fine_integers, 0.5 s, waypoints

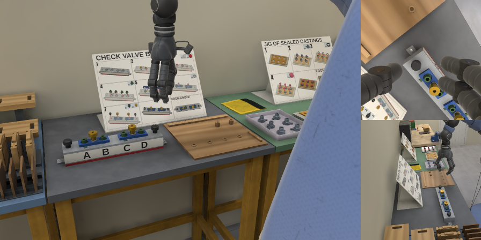R 666 -79 198, 2 -1 -100, -45 89 -1, 49, tips 0 -36 176, 15 35 178, -15 35 178. Camera -52 579 520, 65 -65 -39, -71 -70 0
66568,-7898,19794,-7303,30380,-158,4895,0,-3643,17636,1517,3511,17780,-1517,3494,17814

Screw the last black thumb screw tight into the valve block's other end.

57611,-9553,25033,-14173,27976,-166,4952,0,-3622,17671,1517,3524,17815,-1517,3515,17785
